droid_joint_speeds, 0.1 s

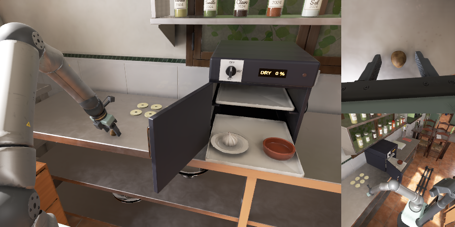R joints -29 42 -14 101 -17 17 51, 631 146 24, 41 -11 -91, -26 -97 0, 67. Torso joints 540. Base. Camera -129 -383 570, 85 26 -46, 29 -96 -2

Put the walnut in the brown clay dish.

[0.01, 0.01, 0.00, -0.01, 0.00, 0.00, 0.00, 0.39, 0.000, 0.000, 0.000, 0.00]
